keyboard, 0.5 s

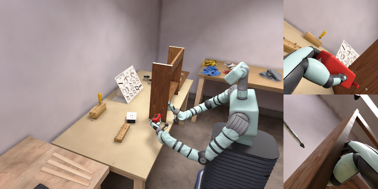R 222 913 1508, -93 10 36, -9 -100 4, 50, tips 13 10 104, 19 77 104, 4 68 105. L 152 911 1283, 28 0 96, 96 0 -28, 34, tips 25 -17 104, 16 -67 106, 3 -61 104. Base. Camera 1787, 2 47 88, 100 -4 0

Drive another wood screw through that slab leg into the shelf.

R> d36 f3 q1 x4 index -1 -6 1 L> d4 r5 s12 x16 thumb 2 0 0
